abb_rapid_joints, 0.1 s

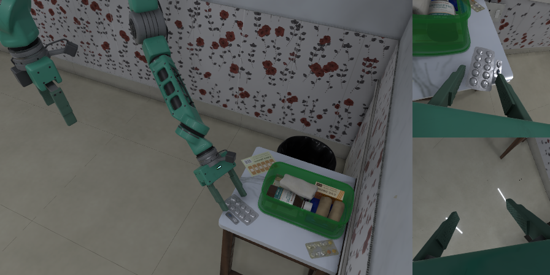R joints -16 -56 72 103 124 148 -140, 299 -130 789, 7 9 -99, 99 14 8, 104. L joints -9 6 -4 68 142 29 31, 574 198 474, 75 10 -66, 13 -99 0, 64. Torso joints 137. Base. Camera 992 -192 1289, -59 41 -70, 57 82 0
T_ROB_R: MoveAbsJ [-16.4,-56.3,71.9,102.6,124.1,148.2,-140.4], vmax, fine, tool0;
T_ROB_R: g_MoveTo 104.0;
T_ROB_L: MoveAbsJ [-8.9,5.5,-3.7,68.1,142.4,29.4,31.2], vmax, fine, tool0;
T_ROB_L: g_MoveTo 64.3;
Set_torso [137.3];
Set_base [0.0,0.0,0.0];

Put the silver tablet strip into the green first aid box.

T_ROB_R: MoveAbsJ [-16.4,-56.3,72.0,102.5,124.1,148.2,-140.5], vmax, fine, tool0;
T_ROB_L: MoveAbsJ [-9.0,5.9,-4.0,67.5,142.0,28.9,31.9], vmax, fine, tool0;
Set_base [0.2,-0.1,0.0];
